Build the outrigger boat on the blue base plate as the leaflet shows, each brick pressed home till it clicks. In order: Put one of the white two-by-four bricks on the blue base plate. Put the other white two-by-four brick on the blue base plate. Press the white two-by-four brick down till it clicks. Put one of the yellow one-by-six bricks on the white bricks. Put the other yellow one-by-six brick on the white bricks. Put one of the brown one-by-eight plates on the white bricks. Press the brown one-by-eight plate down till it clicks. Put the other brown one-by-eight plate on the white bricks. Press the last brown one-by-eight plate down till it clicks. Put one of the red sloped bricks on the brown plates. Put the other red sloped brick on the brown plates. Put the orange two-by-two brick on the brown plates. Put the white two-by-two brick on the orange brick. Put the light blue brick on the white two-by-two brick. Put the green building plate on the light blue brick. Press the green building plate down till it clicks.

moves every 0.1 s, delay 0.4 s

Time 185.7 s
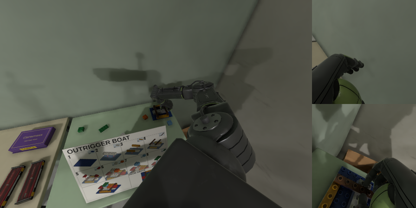C546 R519664393487599508597512520013t517527607i517565608m506545564r490542557l478541551e555580343 L369534285523537590597496477096t515512623i521394624m504394625r487393622l472396602e390584202 E450546

R512499500m500499505r500498504
R509501500r500500502
R505502499r500500502
R501505498r500501502
R500506499
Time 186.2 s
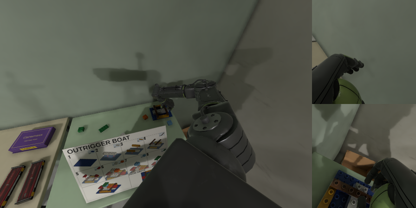C546 R522663393487599508597512519015t517526607i517568608m506544572r490539563l479539558e558578343 L369534285523537590597496477096t515512623i521394624m504394625r487393622l472396602e390584202 E450546

R499507499
R500509498
R500510498
R500510499t500499503
R501510499t500498504
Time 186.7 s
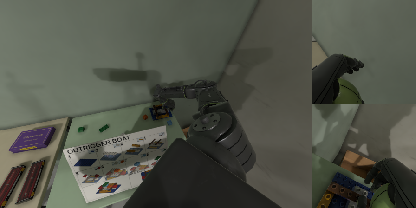C546 R523665394486599508597512519013t517527605i517568608m506543574r490540566l479539559e557580343 L369534285523537590597496477096t515512623i521394624m504394625r487393622l472396602e390584202 E450546

R502508499
R503499499t500496506
R503489499
R502480500t500496505e506487502
R501474499t500499501
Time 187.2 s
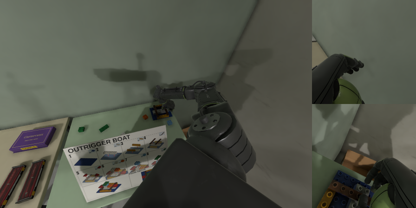C546 R523666394486599509597512519012t517528604i517568608m506543574r490540566l479539559e557580344 L368535285523537590597496477096t515512623i521394624m504394625r487393622l472396602e390584203 E450546

R500481497t500501498
Rt500502497
hold
R500499500
hold
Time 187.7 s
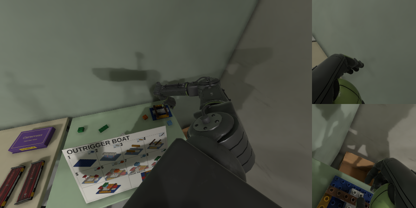C546 R524658393487599508597512519016t517524609i517568608m506543574r490540566l479539559e560575343 L369534285523537590597496477096t515512623i521394624m504394625r487393622l472396602e390584202 E450546

hold
Rt500500501i500501502
Rt500494509i498508511
Rt500481517i497523517
Rt500469515i498530513
Rt498470508i500524505
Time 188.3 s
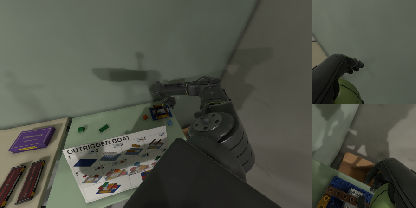C546 R523658393487599508597512519015t517526606i517568608m506543574r490540566l479539559e560575343 L369534285523537590597496477096t515512623i521394624m504394625r487393622l472396602e390584202 E450546

Rt499480501i501513500
Rt498491499i501507499
hold
hold
R506494494501492500500t500512501i500488501
